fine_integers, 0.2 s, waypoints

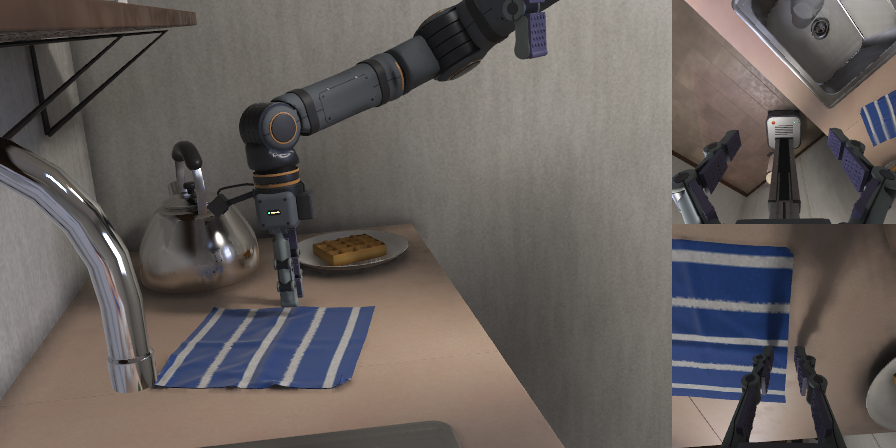R 393 -564 32, 1 5 -100, -85 -53 -3, 28. L 631 -15 358, 0 0 -100, 0 -100 0, 106. Camera 1095 157 394, -72 -64 -26, -65 76 -8
39258,-56351,3189,-27123,14939,223,2778,63063,-1536,35811,-31397,-10,49,10600

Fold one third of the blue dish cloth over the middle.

39298,-56365,2353,-27237,14887,203,2861,63043,-1533,35823,-31406,-10,26,10600
